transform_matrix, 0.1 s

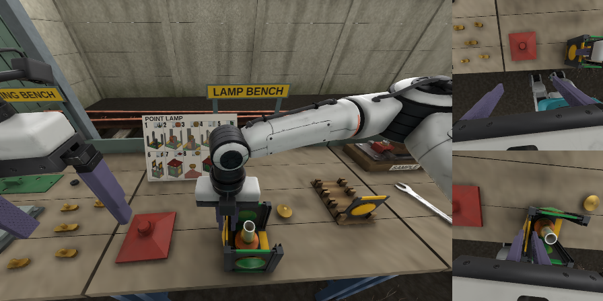R 357 -46 137, 0 0 -100, -16 -99 0, 20. L 310 199 315, 0 0 -100, 0 -100 0, 128. Base. Head -9 37. Camera 156 -13 543, 79 -12 -61, -15 -99 0
right matrix: 0.987 -0.158 -0.001 0.357 -0.158 -0.987 0.002 -0.046 -0.001 -0.002 -1.000 0.137; gripper: 0.020
left matrix: 1.000 0.000 0.000 0.310 0.000 -1.000 0.000 0.199 0.000 0.000 -1.000 0.315; gripper: 0.128
base: 0.000 0.000 0.000
head: -0.151 0.651

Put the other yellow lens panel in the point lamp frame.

right matrix: 0.985 -0.175 0.001 0.357 -0.175 -0.984 0.011 -0.050 -0.001 -0.011 -1.000 0.162; gripper: 0.026
left matrix: 1.000 0.000 0.000 0.310 0.000 -1.000 0.000 0.199 0.000 0.000 -1.000 0.316
head: -0.152 0.651
